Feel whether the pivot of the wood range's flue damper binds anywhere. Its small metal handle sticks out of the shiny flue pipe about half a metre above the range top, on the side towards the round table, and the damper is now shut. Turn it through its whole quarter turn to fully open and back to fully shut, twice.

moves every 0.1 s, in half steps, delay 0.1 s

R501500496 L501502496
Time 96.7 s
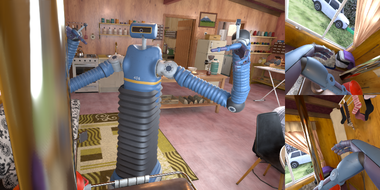C518 R406509527561531427441456432116t515473639i523611642m506611642r489611637e343615604 L590517454413530461452470583116t515527639i523389642m506389642r489389637e663602543

L491504490t500497501i500504500m500504500r500504500
R503500495 L474508483499496498500t500494502i500507500m500507500r500507500
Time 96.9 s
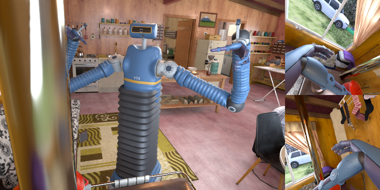C518 R406509527561531427441456432116t515473639i523611642m506611642r489611637e343615604 L590517454413530461452470583116t515526639i523390642m506390642r489389637e663602543

L452512473500494494500t500491502i500510500m500510500r500510500
L434516464500492492500t500490501i500510500m500511500r500510500
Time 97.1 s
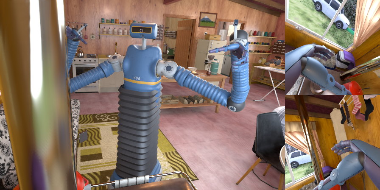C518 R407509527561531427441456432116t515473639i523611642m506611642r489611637e343615604 L585519451415532459450471582110t515521641i523396642m506396642r489396637e664598543

L424518459500490492500t500491503i500511500m500511500r500511500
L420520458498490492500t500491501i500511500m500511500r500511500
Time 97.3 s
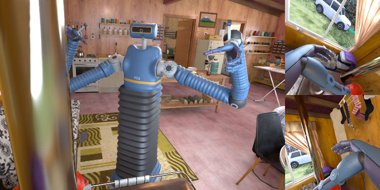C518 R407509527561531427441456432116t515473639i523611642m506611642r489611637e343615604 L577520447417535456446473580096t515514642i523403642m506404642r490402637e666591543

L427518462498490492500t500489500i500511500m500510500r500511500
L449514472498494494500t500488500i500511500m500511500r500511500
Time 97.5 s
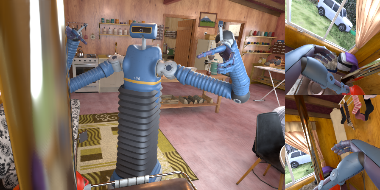C518 R406509527561531427441456432116t515473639i523611642m506611642r489611637e343615604 L568522443420537453443475578082t515508643i523411642m506410642r490410637e670579545

L474508483499496496500t500496499i500510500m500511500r500510500e525404528
L487510485499496498500t500496500i500511500m500511500r500511500e509450510
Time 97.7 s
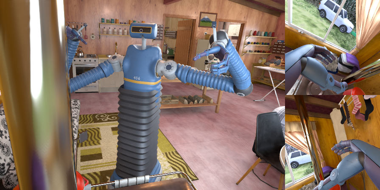C518 R406509527561531427441456432116t515473639i523611642m506611642r489611637e343615604 L565523441421538452441477578072t515504645i523417642m506417642r490417637e672570547

L487508485499496498500t500496498i500511500m500511500r500511500e487502477
L483508484t500493499i500511500m500511500r500511500e472530458
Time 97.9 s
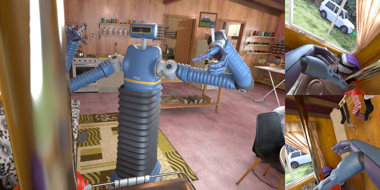C518 R407508527560531427441456432116t515473639i523611642m506611642r489611637e343615604 L564524440422538450440477577063t515502643i523424642m506424642r490424637e672568546

L479508486501498497500t500494501i500505500m500505500r500505500e466540450
L479506486501496497500t500493501i500504500m500504500r500504500
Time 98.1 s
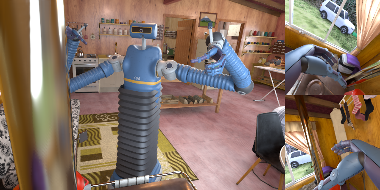C518 R407509527561531427441456432116t515473639i523611642m506611642r489611637e343615603 L561525439423539450439478576054t515499643i523430642m506430642r490429637e669572542

L479506488499496498500t500491501m500502500r500502500
L476508484499496496500t500489501i500502500
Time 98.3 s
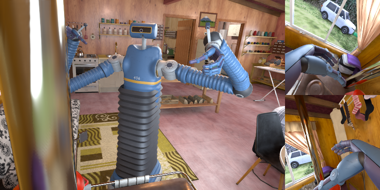C518 R406509527561531427441456432116t515473639i523611642m506611642r489611637e343615604 L559525438424540449438478575047t515493644i523431642m506432642r490431637e665575537

L453516469500494494500t500497501i500503500m500502500
L423524453499490490500t500489501i499507498m500504499
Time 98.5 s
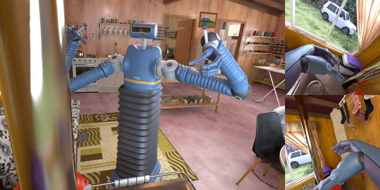C518 R407508528560531427441456432116t515473639i523611642m506611642r489611637e343615604 L555526435426541447436480574041t515488644i523433642m506432642r490431637e659580530

L403528444498486488500t500498500i500499500m501500500
L401526443498484488500t500498500i500500499m500500499
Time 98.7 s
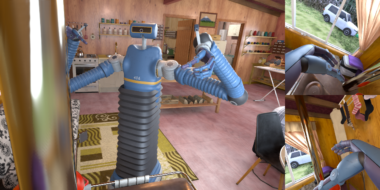C518 R407509527560531427441456432116t515473639i523611642m506611642r489611637e343615604 L545530430430544444432483571033t515483645i522436641m506435642r490431637e647585519

L406526446496484489500i501496501m500498500
L410528446496486487500e393508426
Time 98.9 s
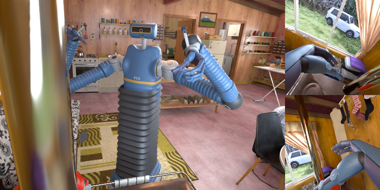C518 R406509527561531427441456432116t515473639i523611642m506611642r489611637e343615603 L535532424436547439427487567037t515485645i523434641m506433641r490431637e636587510

L411530444498486486500m500499501e398502433
L413530441498484486500e395498438
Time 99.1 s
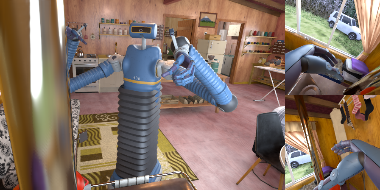C518 R406509527560531427441456432116t515473639i523611642m506611642r489611637e343615603 L525535418441550436423492564038t515485645i523433642m506433642r490431637e626587503

L412532439498482486500e392500443
L412528439498482486500e390494448
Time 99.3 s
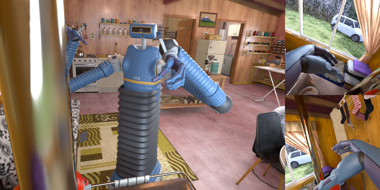C518 R406509527560531427441456432116t515473639i523611642m506611642r489611637e343615603 L516539411448552432419496559038t515485645i523432642m506432642r490431637e615587497

L412532439498484486500e390496455
L413532437495482485500e391492460
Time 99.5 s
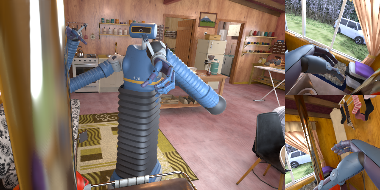C518 R406509527560531427441456432116t515473639i523611642m506611642r489611637e343615603 L507542405455554429416501554038t515485645i523432642m506432642r490431637e603587492

L417534436495480483500e391486465
L420534433497480482500e390482469
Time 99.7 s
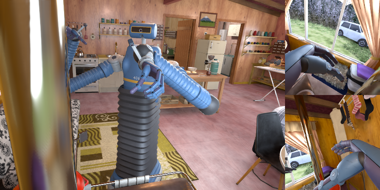C518 R406509527560531427441456432116t515473639i523611642m506611642r489611637e343615603 L498546398464556425412508547038t515485645i523432642m506432642r490431637e592585489

L422536432497480482500e385480473
L424538431497480484500e385480479
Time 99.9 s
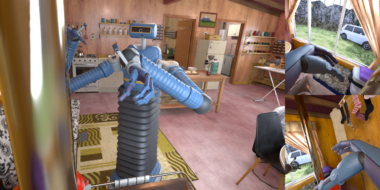C518 R406509527560531427441456432116t515473639i523611642m506611642r489611637e343615603 L490550390473557422410514541038t515485645i523432642m506432642r490431637e581584486

L434534435498484486500e393482485
L448530441497488490500e409484491
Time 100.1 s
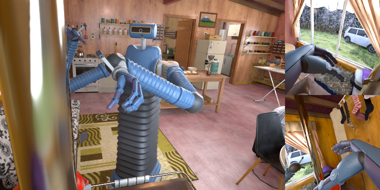C518 R406509526561531427441456432116t515473639i523611642m506611642r489611637e343615603 L482554383482558420408519535038t515485645i523432642m506432642r490431637e570581484

L465526454498492494500
L477518465
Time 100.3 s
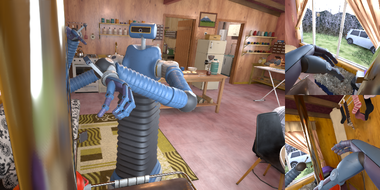C518 R406509526561531427441456432116t515473639i523611642m506611642r489611637e343615603 L479556379485558420408522532038t515485645i523432642m506432642r490431637e566581484

L490508482
hold
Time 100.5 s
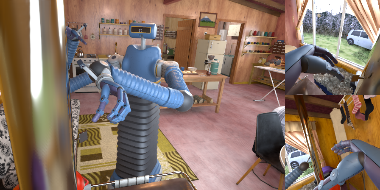C518 R406509526561531427441456432116t515473639i523611642m506611642r489611637e343615603 L476558375486558420408522532038t515485645i523432642m506432642r490431637e560581484

L504498501
hold
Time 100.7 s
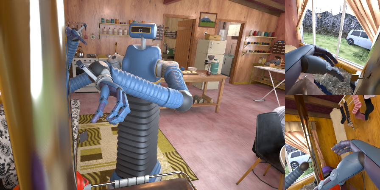C518 R406509527561531427441456432116t515473639i523611642m506611642r489611637e343615603 L476558375486558419408522532038t515485645i523432642m506432642r490431637e560581484

hold
hold
L504496501
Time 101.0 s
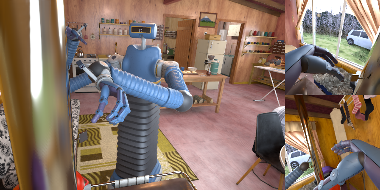C518 R406509527561531427441456432116t515473639i523611642m506611642r489611637e343615603 L476558375486558419408522532038t515485645i523432642m506432642r490431637e560581484

L507496502
L507496502
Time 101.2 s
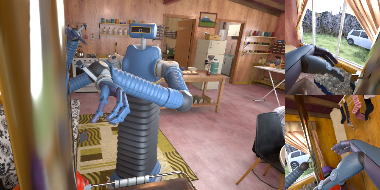C518 R406509526561531427441456432116t515473639i523611642m506611642r489611637e343615603 L476558375486558419408522532038t515485645i523432642m506432642r490431637e560581484

hold
hold
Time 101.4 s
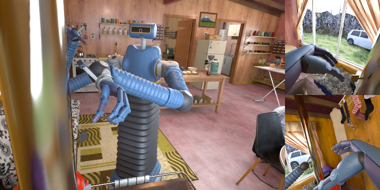C518 R406509526561531427441456432116t515473639i523611642m506611642r489611637e343615603 L477558375486558419408522532038t515485645i523432642m506432642r490431637e560581484

L489508485i500501500m500502500r500501500
L475518468t500497500i500505500m500505500r500505500
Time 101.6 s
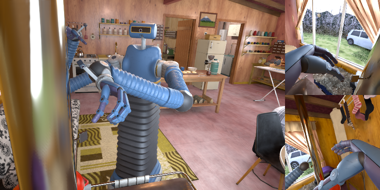C518 R406509526561531427441456432116t515473639i523611642m506611642r489611637e343615603 L476558375486558419408522532038t515485645i523432642m506432642r490431637e559581484

L466526458m500505500
L468526458t500496500i500505500m500505500r500505500e444488501
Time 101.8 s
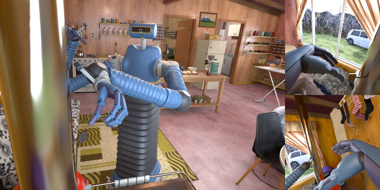C518 R406509527561531427441456432116t515473639i523611642m506611642r489611637e343615603 L473560371486558420408522532034t515484645i523435642m506436642r490434637e554581484

L472522463t500496500i500505500m500505500r500505500
L480514470t500496500i500505500m500505500r500505500
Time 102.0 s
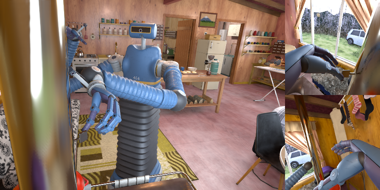C518 R406509526561531427441456432116t515473639i523611642m506611642r489611637e343615603 L470563367486558420408522532030t515482645i523438642m506438642r490436637e551580484

L490510480t500496500i500505500m500505500r500505500
L494506487t500496500i500505500m500505500r500505500
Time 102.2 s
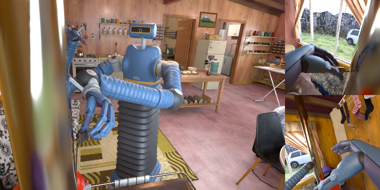C518 R406509526561531427441456432116t515473639i523611642m506611642r489611637e343615603 L467565363486558420408522532023t515479645i523442642m506442642r490441637e546579484

Lt500496500i500505500m500505500r500505500
L502498499t500496500i500505500m500505500r500505500
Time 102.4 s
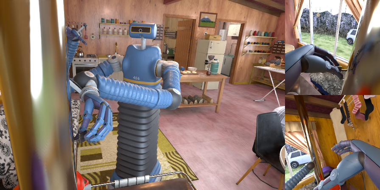C518 R406509526561531427441456432116t515473639i523611642m506611642r489611637e343615603 L466566362486558420408522532017t515477645i523445642m506445642r490444637e544579484

Lt500496500i500505500m500505500r500505500
Lt500502500i500505500m500506500r500505500
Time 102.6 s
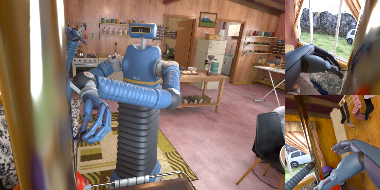C518 R406509526561531427441456432116t515473639i523611642m506611642r489611637e343615603 L466566362486558420408522532014t515476645i523447642m506447642r490446637e544579484

Li500505500m500506500r500505500
Lt500500499i499501500m500500499r500506500
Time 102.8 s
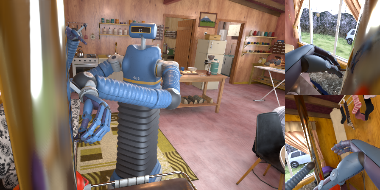C518 R406509526561531427441456432116t515473639i523611642m506611642r489611637e343615603 L466566362486558419408522532010t515475645i523450642m506451642r490449638e544579484

Lt500489500i498504498m500501498r500505500
L503498501t501478499i497508495m500504497
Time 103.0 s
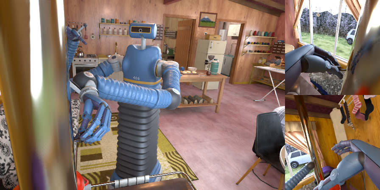C518 R406509526561531427441456432116t515473639i523611642m506611642r489611637e343615603 L466566362486558419408522532010t515477645i523452642m506453643r490453638e544579484

Lt501473498i497512494m500507497r500504498
Li498512494r500505497
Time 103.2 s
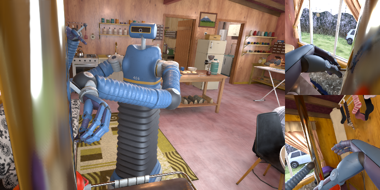C518 R406509526561531427441456432116t515473639i523611642m506611642r489611637e343615603 L466566362486558419408522532005t515472645i522452642m506452642r490454638e544579484

L504496501501500502500t502476497i498514494m499509496r501506497
L506498500508500512500r501504498
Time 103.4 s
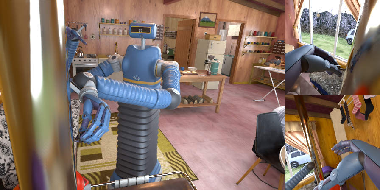C518 R406509526561531427441456432116t515473639i523611642m506611642r489611637e343615603 L466566362486558419408522532004t515471645i522453642m507452642r489456637e544579484

L506498500515500522500
L508498500520500529500
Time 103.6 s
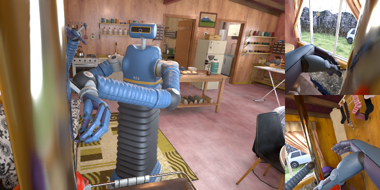C518 R406509526561531427441456432116t515473639i523611642m506611642r489611637e343615603 L466566362484559421407519532004t515471645i523453642m506452642r490456637e544579485

L508498500520500531500
L508500500523500533500e487490500
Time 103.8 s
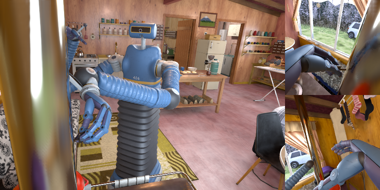C518 R406509526561531427441456432116t515473639i523611642m506611642r489611637e343615603 L466566362477563426406504532004t515471645i523453642m506452642r490456637e542579485

L508500500523502535500e491488499
L506500500523502535500
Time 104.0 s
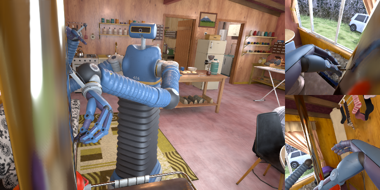C518 R406509526561531427441456432116t515473639i523611642m506611642r489611637e343615603 L466567362472565429405494532004t515471645i523453642m506452642r490456637e542578485

L506500500523502535500
L506500500523500535500
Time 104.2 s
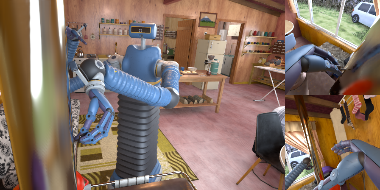C518 R406509526561531427441456432116t515473639i523611642m506611642r489611637e343615603 L465567362462567436408477531003t515471645i523453642m506452642r490456637e541577485

L506500500523500535500
L506500500523502535500
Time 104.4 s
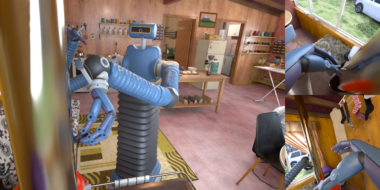C518 R406509526561531427441456432116t515473639i523611642m506611642r489611637e343615603 L465567362456567440410466529003t515471645i523453642m506452642r490456637e541577485

L504500501523502535500
L504500501523502535500
